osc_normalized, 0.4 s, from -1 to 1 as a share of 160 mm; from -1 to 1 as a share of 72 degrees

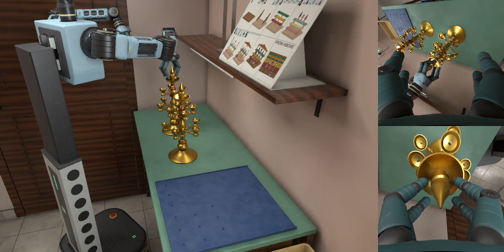R 560 -37 355, 0 0 -100, -99 15 0, 39, tips 19 -27 131, 19 28 131, -19 27 131, -19 -27 131. L 460 201 485, -2 -59 -81, 56 66 -50, 112, tips 19 66 131, 19 -66 131, -19 -66 131, -19 66 131. Base. Camera -424 -1176 782, 63 63 -45, 71 -71 -1

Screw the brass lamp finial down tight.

[0.001, -0.003, 0.002, 0.000, 0.000, 0.000, 0.84, 0.000, 0.078, 0.001, 0.000, -0.087, -0.001, 0.000, -0.085, 0.001, 0.000, 0.082, 0.000, 0.000, 0.000, 0.000, 0.000, 0.000, 0.000, -1.00, 0.000, 0.000, 0.000, 0.000, 0.000, 0.000, 0.000, 0.000, 0.000, 0.000, 0.000, 0.000, 0.000, 0.000, 0.000]
